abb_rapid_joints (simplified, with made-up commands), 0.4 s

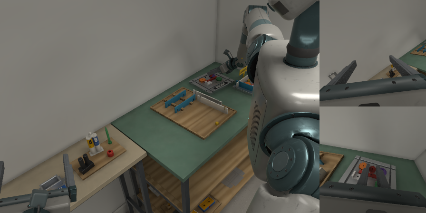R joints 26 93 -111 70 -76 -42 26, 261 -951 82, 68 -45 -57, -55 -83 0, 25. L joints 29 36 2 114 -90 62 -44, 651 224 469, 57 -82 -7, -79 -53 -30, 128. Torso joints 881. Base. Camera 238 546 901, 21 -78 -59, -98 -20 -9
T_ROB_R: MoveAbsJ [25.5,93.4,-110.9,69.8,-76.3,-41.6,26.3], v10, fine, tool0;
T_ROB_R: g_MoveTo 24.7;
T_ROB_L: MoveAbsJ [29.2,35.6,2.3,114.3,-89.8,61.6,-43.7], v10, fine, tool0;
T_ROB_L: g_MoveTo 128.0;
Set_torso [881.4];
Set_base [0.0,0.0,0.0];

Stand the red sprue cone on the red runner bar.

T_ROB_R: MoveAbsJ [25.5,93.1,-110.9,69.7,-75.9,-41.5,26.0], v10, fine, tool0;
T_ROB_R: g_MoveTo 18.8;
Set_base [0.0,-0.1,0.0];
